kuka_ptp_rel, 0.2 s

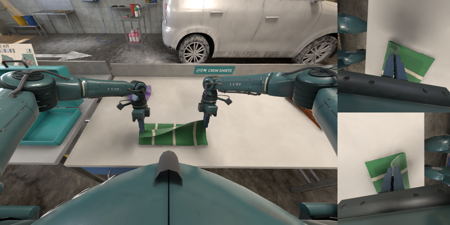R joints 89 27 -118 71 -65 81 -53, 464 -188 905, -40 1 -92, -92 0 40, 3. L joints 86 23 -113 75 -68 81 -44, 442 134 895, -40 0 -91, 91 0 -40, 4. Torso joints 466. Base. Head 0 48. Camera 108 0 1392, 67 0 -74, 0 -100 0

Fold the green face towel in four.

R: PTP_REL {A1 -2.51, A2 -3.31, A3 0.21, A4 -7.27, A5 0.90, A6 2.02, A7 -3.31}
R: GRIP(0.0)
L: PTP_REL {A1 -2.06, A2 -2.52, A3 0.29, A4 -6.35, A5 1.32, A6 2.07, A7 -3.53}
L: GRIP(0.0)
